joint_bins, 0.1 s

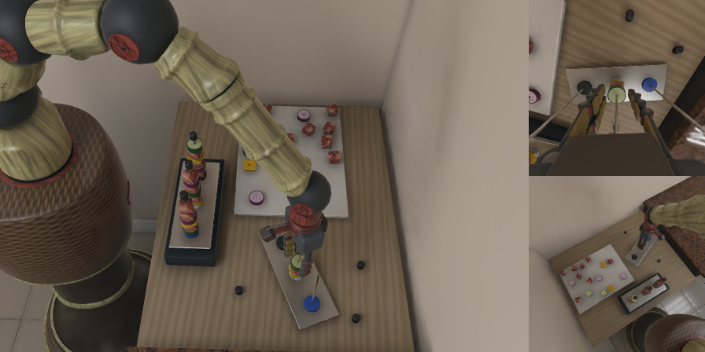R joints 25 33 31 79 1 36 -39, 601 -263 85, 0 0 -100, 23 -97 0, 47. Torso joints 352. Base. Camera 439 -770 1138, 9 58 -81, 99 -13 1

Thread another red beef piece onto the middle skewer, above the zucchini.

128 126 127 129 128 130 128 90 128 128 128 128
